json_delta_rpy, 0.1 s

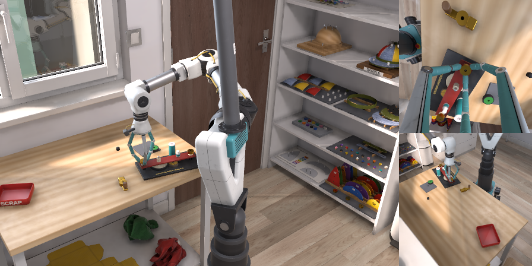R 475 -196 837, 0 0 -100, 68 -73 0, 23, tips 0 -18 199, 15 10 199, -16 9 199. Base. Camera -387 1154 1854, 36 -80 -49, -91 -41 1

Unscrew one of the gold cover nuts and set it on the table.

{"arm": {"rotation": {"roll": 0.0, "pitch": 0.1, "yaw": 13.0}, "grip": 0.05}}
